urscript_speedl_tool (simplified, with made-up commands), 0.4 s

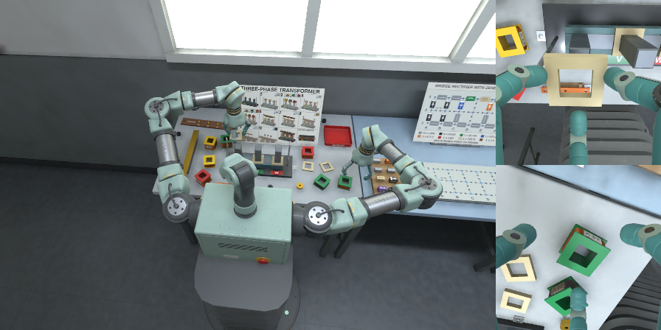R 454 1082 745, 0 100 1, -31 1 -95, 85, tips 0 -51 147, 44 25 147, -44 25 147. L -84 953 860, 0 100 0, 91 0 41, 55, tips 0 35 147, 34 -21 147, -27 -16 146. Base. Camera 1175, -3 81 59, 100 3 0

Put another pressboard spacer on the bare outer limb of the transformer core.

right: speedl(in_tool([-0.001, -0.001, 0.000, 0.00, 0.00, 0.00]), a=5)
right: rq_move(101)
right: set_thumb([0.000, 0.000, 0.000])
right: set_index([0.000, 0.000, 0.000])
right: set_middle([0.000, 0.000, 0.000])
left: speedl(in_tool([-0.008, 0.006, 0.102, 0.00, 0.00, 0.00]), a=5)
left: rq_move(183)
left: set_thumb([0.000, 0.000, 0.000])
left: set_index([0.000, 0.000, 0.000])
left: set_middle([0.000, 0.000, 0.000])
set_base([0.000, 0.000, 0.000])
